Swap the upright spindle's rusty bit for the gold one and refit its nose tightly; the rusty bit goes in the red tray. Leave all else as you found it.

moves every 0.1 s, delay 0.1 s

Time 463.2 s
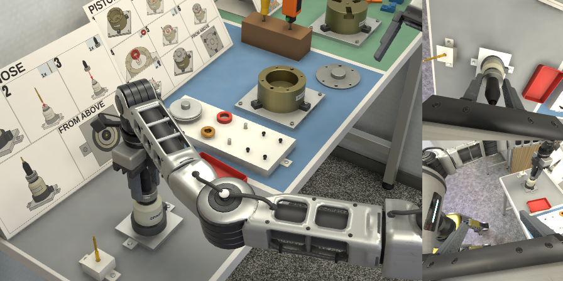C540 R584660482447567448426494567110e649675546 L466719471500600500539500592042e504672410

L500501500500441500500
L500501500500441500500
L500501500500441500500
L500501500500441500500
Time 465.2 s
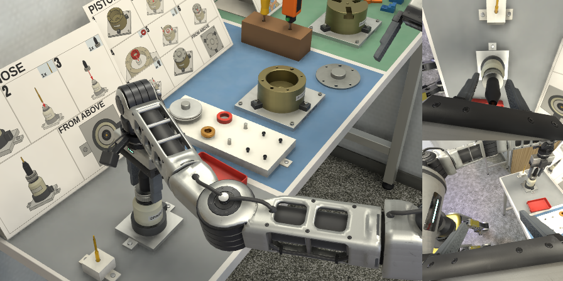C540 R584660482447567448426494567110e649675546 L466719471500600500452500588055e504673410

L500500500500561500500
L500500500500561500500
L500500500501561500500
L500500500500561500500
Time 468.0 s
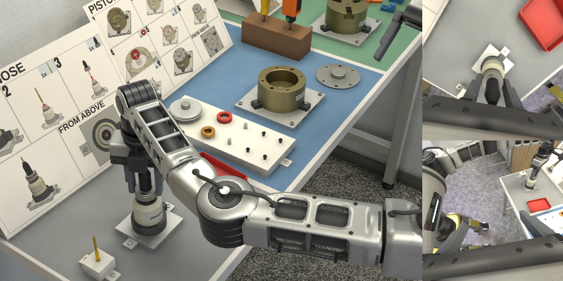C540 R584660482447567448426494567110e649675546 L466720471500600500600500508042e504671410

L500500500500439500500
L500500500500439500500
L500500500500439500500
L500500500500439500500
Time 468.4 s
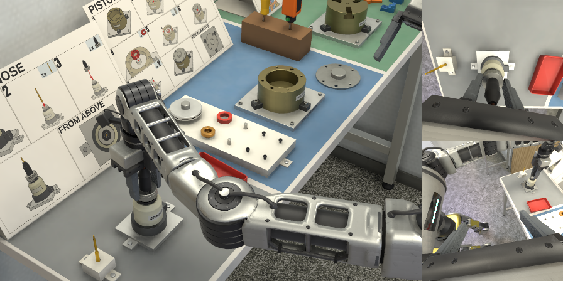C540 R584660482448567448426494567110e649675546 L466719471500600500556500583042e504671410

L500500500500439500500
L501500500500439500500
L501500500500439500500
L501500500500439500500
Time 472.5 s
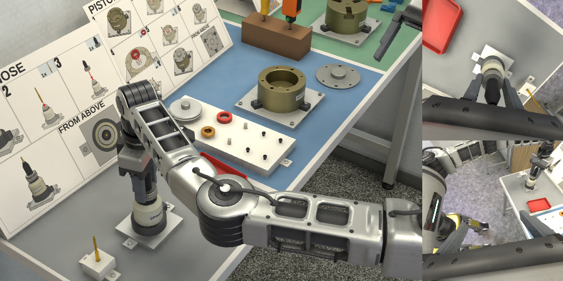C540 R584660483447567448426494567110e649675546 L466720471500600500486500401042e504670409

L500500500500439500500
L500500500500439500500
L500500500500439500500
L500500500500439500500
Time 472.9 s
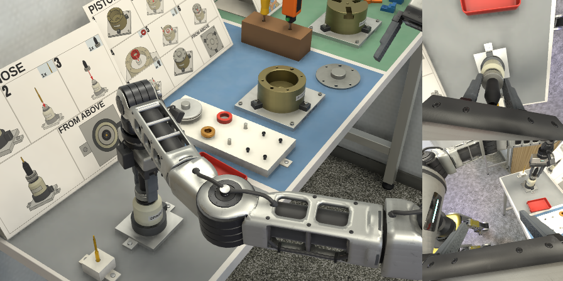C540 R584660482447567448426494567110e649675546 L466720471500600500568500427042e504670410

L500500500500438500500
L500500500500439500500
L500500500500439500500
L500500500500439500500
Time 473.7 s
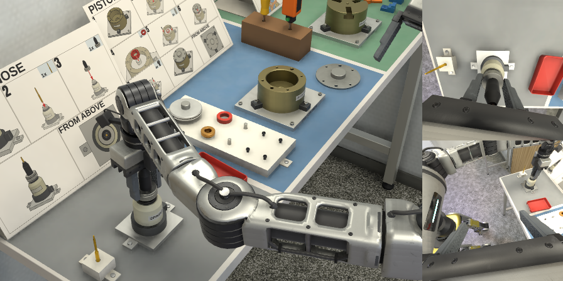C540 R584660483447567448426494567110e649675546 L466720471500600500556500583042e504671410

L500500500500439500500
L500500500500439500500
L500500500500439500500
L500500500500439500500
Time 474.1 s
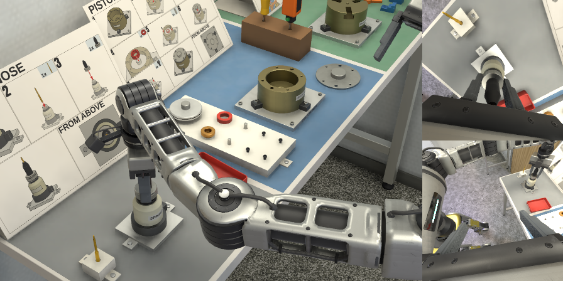C540 R584660482447567448426494567110e649675546 L466720471500600500470500595042e504672410

L500500500500439500500
L500500500500439500500
L500500500500439500500e501505501
L500500500500439500500
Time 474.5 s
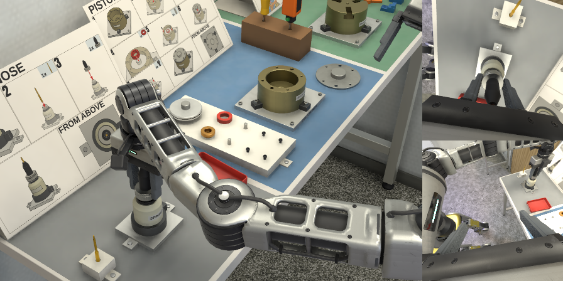C540 R584660482448567448426494567110e649674546 L466719471500600500407500536042e504673411

L500500500500443500500
L500500500500463500500
hold
hold
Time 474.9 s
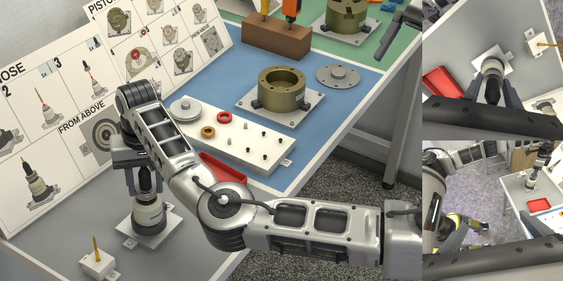C540 R584660482447567448426494567110e649674546 L466719471500600500402500483042e504674411

hold
L500500500500525500513
L500500500500550500500
L500500500500560500500
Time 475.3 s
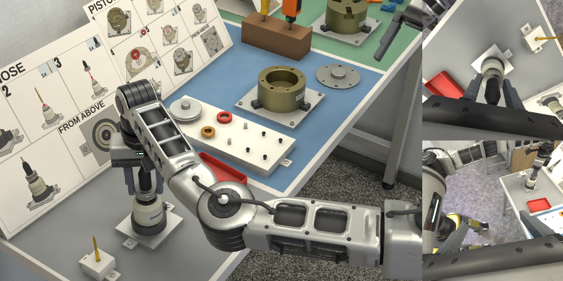C540 R584660482447567448426494567110e649674546 L466720471500600500402500517055e504674411

L500500500500561500500
L500500500501561500500
L500500500501561500500
L500500500500561500500
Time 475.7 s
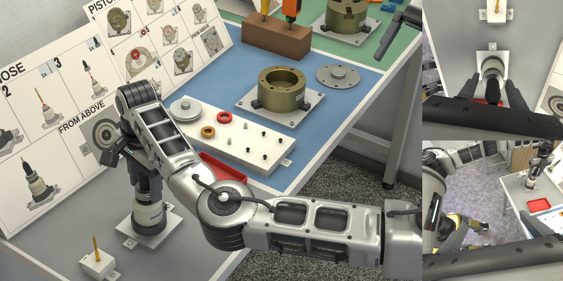C540 R584660483447567448426494567110e649674546 L466720471500600500442500582055e504673410

L500500500500561501500
L500500501500561500500
L500500500500561500500
L500500500500561500500
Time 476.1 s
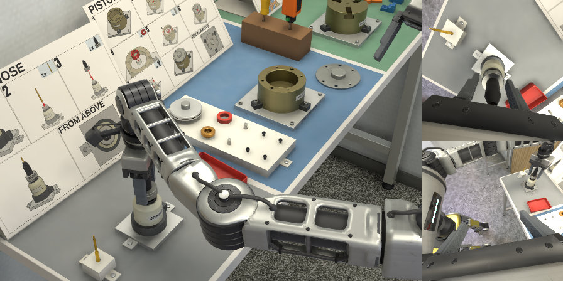C540 R584660482447567448426494567110e649674546 L466720471500600500539500592055e504672410

L500500500500561500500
L500500500500561500500
L500500500500561500500
L499500500500561500500
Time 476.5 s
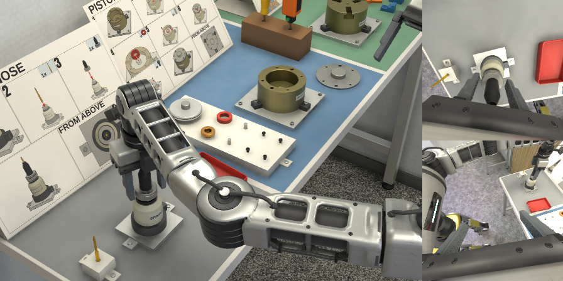C540 R584660483447567448426494567110e649674546 L466720471500600500596500527055e504671410

L500500500500561500500
L500500500500561500500
L500500500500561500500
L500500500500561500500
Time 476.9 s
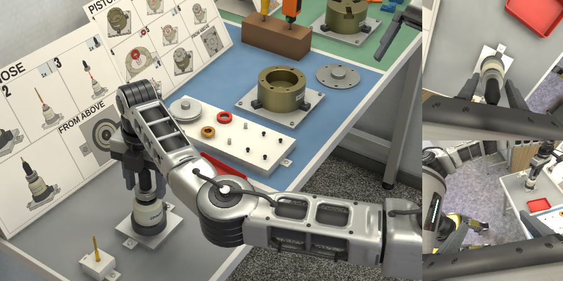C540 R584660482447567448426494567110e649674546 L466720471500600500581500442055e504670410

L500500500500561500500
L500500500500561500500
L500500500500561500500
L500500500500561500500
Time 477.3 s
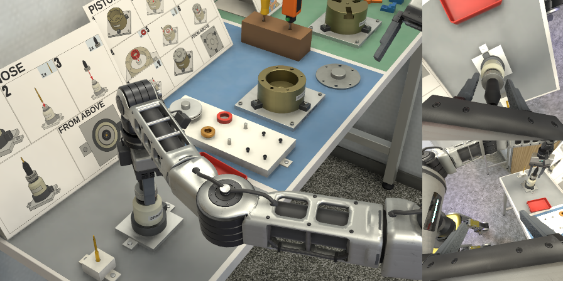C540 R584660482447567448426494567110e649674546 L466720471500600500506500400055e504670410

L500500500500553500475
L500500500500511500500
L500500500500466500500
L500500500500443500500
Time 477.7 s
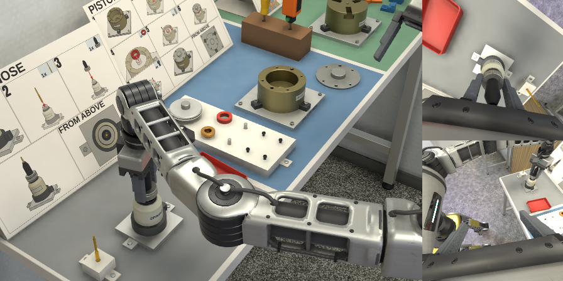C540 R584660482447567448426494567110e649674546 L466720471500600500476500403042e504669409

L500500500500439499500
L500500500500439499500
L500500500500439500500
L500500500500439500500
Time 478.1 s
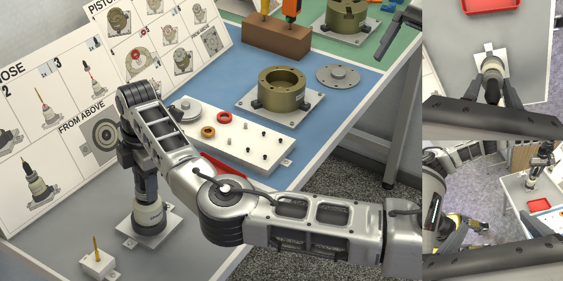C540 R584660482447567448426494567110e649674546 L466720471500600500568500427042e504670410

L500500500500439500500
L500500500500439500500
L500500500500439500500
L500500500500438500500
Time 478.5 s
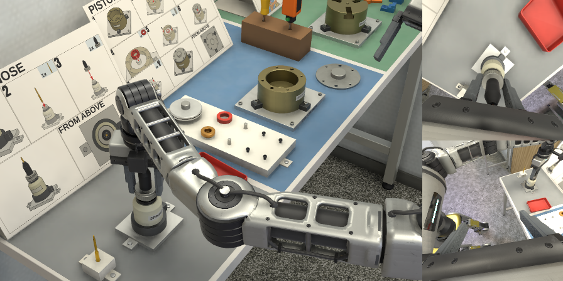C540 R584660482447567448426494567110e649674546 L466720471500600500600500508042e504671410

L500500500500438500500
L500500500500439500500
L500500500500439500500
L500500500500439500500
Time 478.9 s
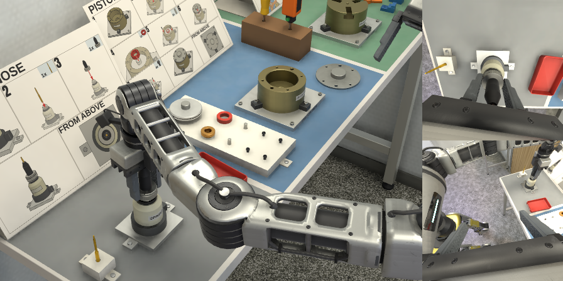C540 R584660482447567448426494567110e649674546 L466719471500600500556500583042e504671410

L500500500500439500500
L500500500500439500500
L500500500500439500500
L500500500500439500500
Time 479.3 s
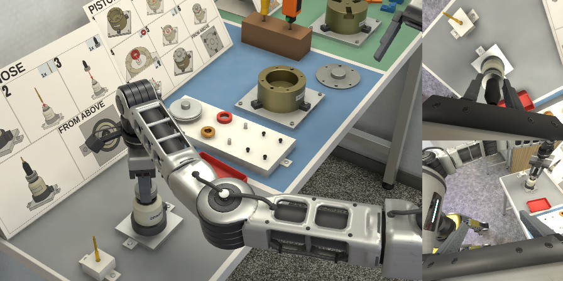C540 R584660482447567448426494567110e649674546 L466719471500600500470500595042e504672410

L500500500500439500500
L500500500500439500500e501505501
L500500500500439500500
L500500500500438500500
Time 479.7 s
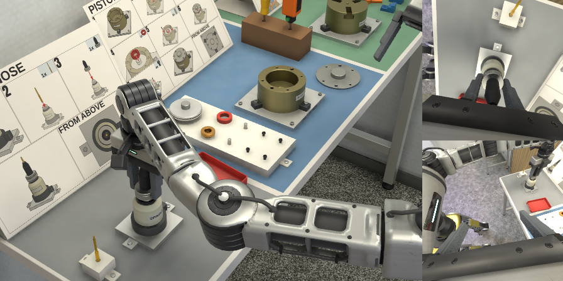C540 R584660482447567448426494567110e649674546 L466719471500600500407500537042e504674411

L500500500500442500500
L500500500500464500500
L500500500500487500500
hold
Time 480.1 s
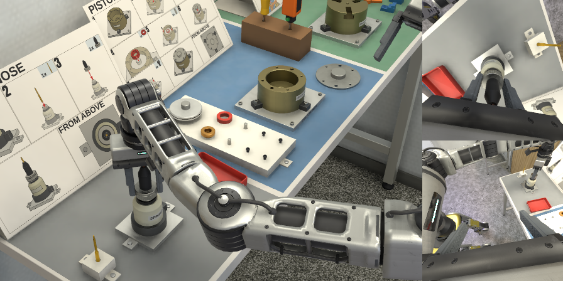C540 R584660482447567448426494567110e649674546 L466719471500600500402500483042e504674411

hold
L500500500500523500513
L500500500500547500500
L500500500500557500500
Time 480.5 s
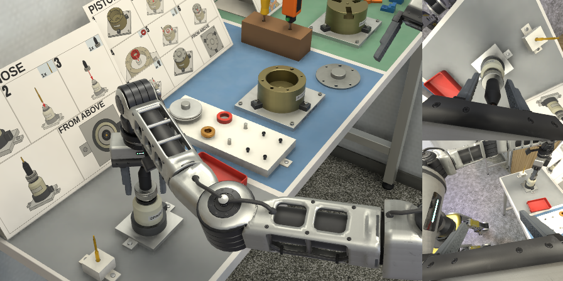C540 R584660482447567448426494567110e649674546 L466719471500600500401500515055e504674411

L500500500500558500500
L500500500500558500500
L500500500500558500500
L500500500501558500500
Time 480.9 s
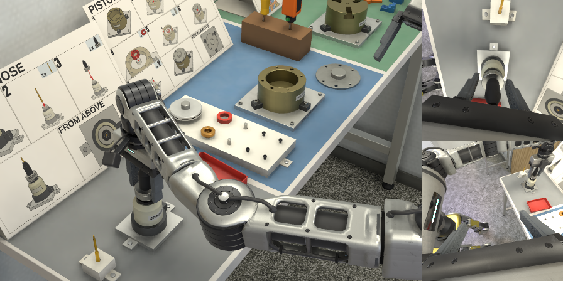C540 R584660482447567448426494567110e649674546 L466719471500600500446500584055e504673410

L500500500501558500500
L500500500500558500500
L500500500500558500500
L500500500500558500500
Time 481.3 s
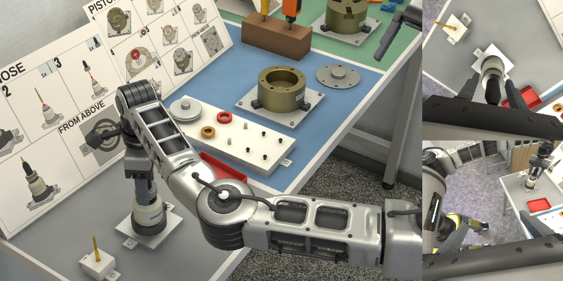C540 R584660483447567448426494567110e649674546 L466719471500600500528500596055e504672410

L499500500500558500500
L500500500500558500500
L500500500500558500500
L500500500500558500500
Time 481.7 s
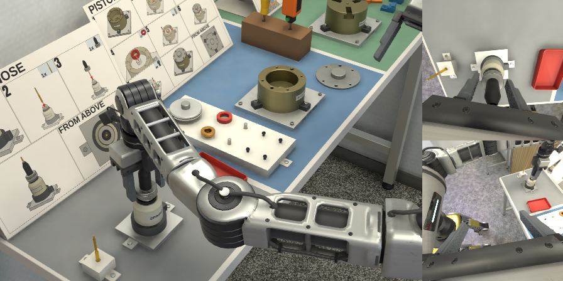C540 R584660483447567448426494567110e649674546 L466719471500600500591500542055e504671410

L500500500500558500500
L500501500501558500500
L500501500501558500500
L500500500500558500500
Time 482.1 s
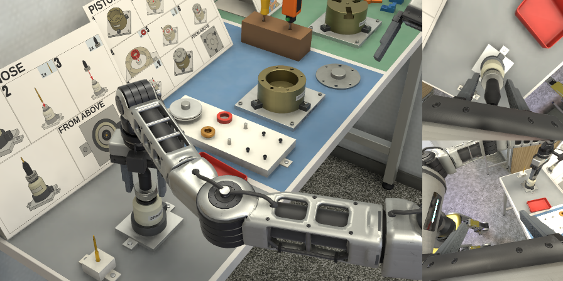C540 R584660482447567448426494567110e649674546 L466720471500600500591500459055e504671410

L500500500500558500500
L500500500500558500500
L500500500500558500500
L500500500500558500500
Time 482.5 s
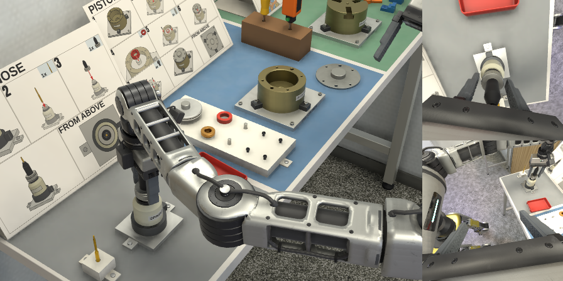C540 R584660482447567448426494567110e649674546 L466720471500600500529500404055e504670410

L500500500500551500475
L500500500500512500500
L500500500500469500500
L500499500500447500500
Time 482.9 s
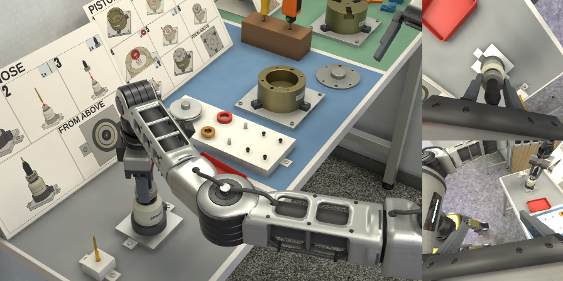C540 R584660483447567448426494567110e649674546 L466720471500600500509500400042e504670410

L500499500500443500500
L500499500500443500500
L500499500500443500500
L500499500500443500500
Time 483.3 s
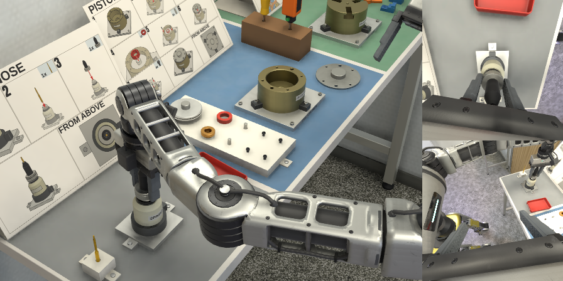C540 R584660483448567448426494567110e649674546 L466720471500600500580500440042e504670410

L500499500500443500500
L500499500500443500500
L500499500500443500500
L500499500500443500500
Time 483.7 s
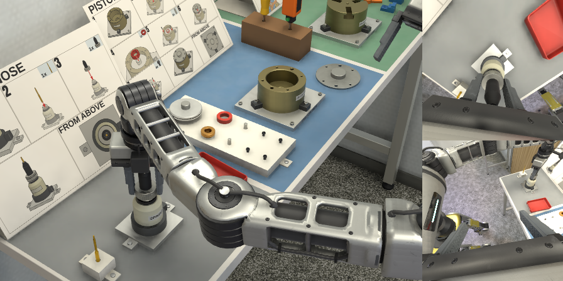C540 R584660482448567448426494567110e649674546 L466720471500600500598500519042e504671410

L500499500500444500500
L500499500500444500500
L500499500500443500500
L500499500500443500500
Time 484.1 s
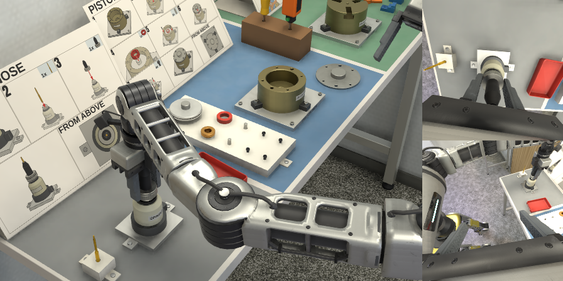C540 R584660482448567448426494567110e649674546 L466720471500600500552500585042e504671410

L500499500500443500500
L500499500500443500500
L500499500500443500500
L500499500500443500500
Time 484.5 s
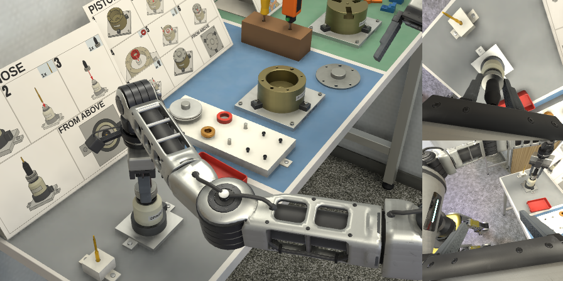C540 R584660482448567448426494567110e649674546 L466720471500600500482500598042e504672410

L500499500500443500500
L500498500500443500500
L500498500500444500500
L501498500500444500500e501506501
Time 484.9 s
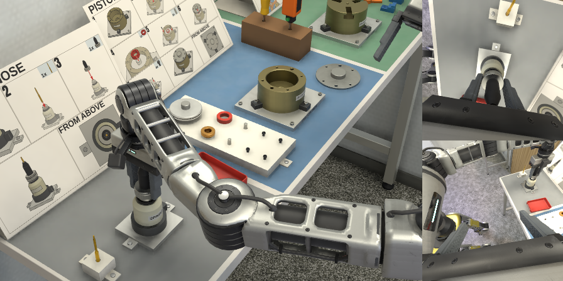C540 R584660482448567448426494567110e649674546 L466719471500600500415500552042e504672410

L501499500500447500500
L500499500500466500500
hold
L500500500500498500500
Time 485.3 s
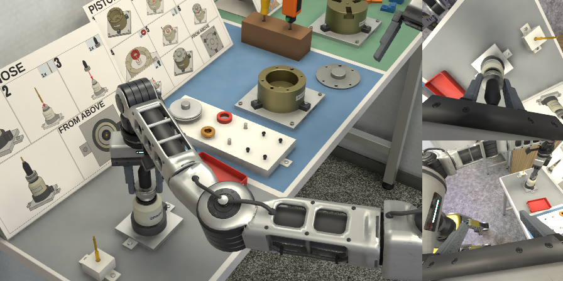C540 R584660483448567448426494567110e649675546 L466719471500600500400500494042e504674411

hold
hold
L500493500500496500500
L500485500500492500500
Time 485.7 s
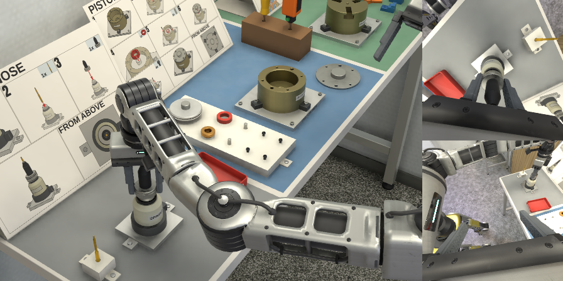C540 R584660482448567448426494567110e649675546 L466718471500600500400500492042e504674411

L500474500500490500500
L501465500500491500500
L501459500500494500500
L502459500500500500500
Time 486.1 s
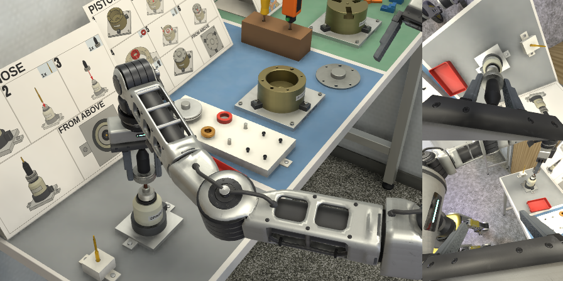C540 R584660482448567448426494567110e649675546 L466707471500600500402500480042e504670412

L510467498500510500500
L520478496500521500500
L533489493500534500500e494492473
L545496491500546500500e494485463
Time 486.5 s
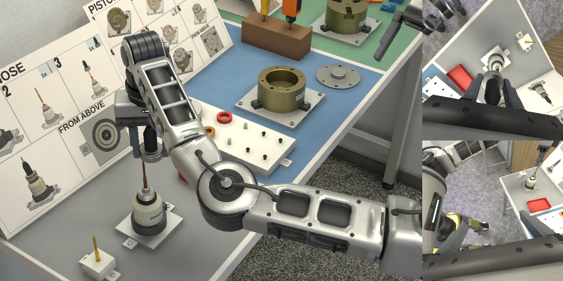C540 R584660483448567448426494567110e649675546 L474694470499600500400499509042e503663407

L551503489500552499500e495486466
L549509489499555499500e497497474
L537521492499554499500e498507482
L525535495499552499500e498516488
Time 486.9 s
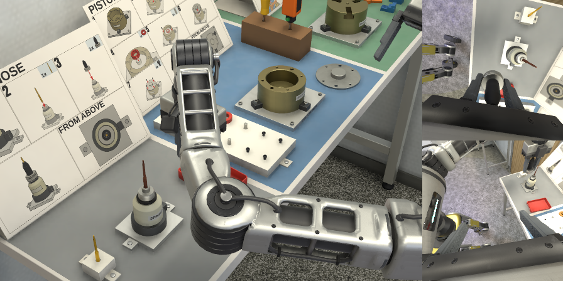C540 R584660482447567448426494567110e649675546 L494698465499600500435499576042e502661396

Re499500500 L512545498500548499500e499520491
L504551499500545499500e500522492
L500554499500543500500e500521496
L500552501501543500500
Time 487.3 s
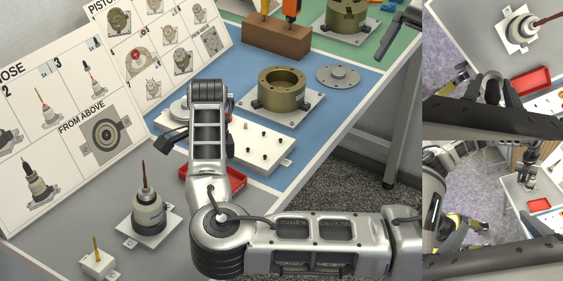C540 R584660483447567448426494567110e649675546 L497719465500600500498500600042e501669393

L501551500500542500500
L500547500500538500500e503524499
L500538500501529500500e503520499
L500527500501519500500e502512500
